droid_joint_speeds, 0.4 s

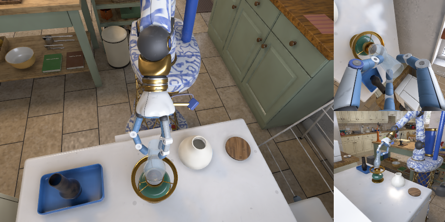R joints 14 5 3 119 18 13 13, 578 -81 264, 68 -6 -73, 55 -61 56, 35, tips 0 -23 146, 23 13 146, -23 13 146. Torso joints 560. Base. Camera 767 -110 729, -54 13 -83, 15 99 6

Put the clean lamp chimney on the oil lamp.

[0.06, 0.05, 0.06, 0.06, 0.13, -0.11, -0.14, 0.86, 0.000, -0.004, 0.001, 0.000, 0.000, 0.000, 0.000, 0.000, 0.000, 0.000, 0.000, 0.000, 0.000]
